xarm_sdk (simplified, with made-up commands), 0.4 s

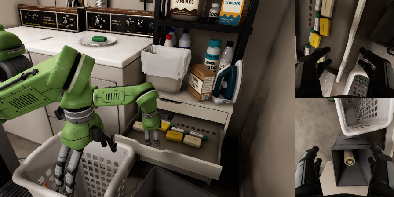R 662 -52 862, 0 0 -100, 17 99 0, 126, tips 18 -74 147, 18 74 147, -18 74 147, -18 -74 147. L 722 301 697, 7 32 -94, 24 -93 -30, 73, tips 18 44 147, 18 -44 147, -18 -44 147, -18 45 146. Camera 912 -305 1249, -31 81 -51, 93 37 3
right.set_servo_cartesian([662.1, -51.7, 861.8, 179.8, -0.2, 170.1])
right.set_gripper_position(850)
right.move_thumb(18.4, -73.8, 146.7)
right.move_index(18.4, 73.6, 146.7)
right.move_middle(-18.4, 73.6, 146.7)
right.move_ring(-18.4, -73.6, 146.7)
left.set_servo_cartesian([721.7, 301.0, 696.5, -162.6, -8.0, 11.8])
left.set_gripper_position(489)
left.move_thumb(18.5, 44.3, 146.8)
left.move_index(18.4, -44.3, 146.6)
left.move_middle(-18.4, -44.2, 146.7)
left.move_ring(-18.4, 44.6, 146.5)

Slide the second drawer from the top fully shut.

right.set_servo_cartesian([661.8, -51.4, 861.6, 179.9, -0.3, 170.1])
left.set_servo_cartesian([726.6, 257.6, 606.0, -166.8, -5.6, 5.0])
left.set_gripper_position(493)
left.move_thumb(18.5, 44.1, 146.8)
left.move_index(18.4, -44.8, 146.7)
left.move_middle(-18.4, -44.6, 146.7)
left.move_ring(-18.4, 44.0, 146.8)
